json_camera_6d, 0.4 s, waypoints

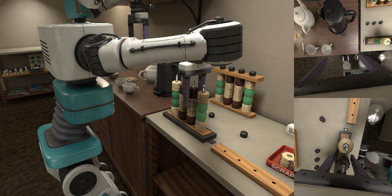R 189 15 804, 2 93 37, -87 20 -45, 63. L -45 -272 1037, 2 93 37, 56 29 -78, 128. Base. Camera 443, -2 -93 -37
{"right": {"position": [0.189, 0.015, 0.804], "rotation": [0.489, 0.313, -0.814, -0.872, 0.200, -0.447], "gripper": 0.063}, "left": {"position": [-0.045, -0.272, 1.037], "rotation": [0.830, -0.222, 0.512, 0.557, 0.295, -0.776], "gripper": 0.128}, "base": [0.000, 0.000, 0.000]}

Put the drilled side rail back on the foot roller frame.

{"right": {"position": [0.187, -0.095, 0.760], "rotation": [0.487, 0.311, -0.816, -0.873, 0.197, -0.446], "gripper": 0.063}, "left": {"position": [-0.045, -0.272, 1.037], "rotation": [0.830, -0.223, 0.511, 0.557, 0.295, -0.776], "gripper": 0.128}, "base": [0.000, 0.000, 0.000]}
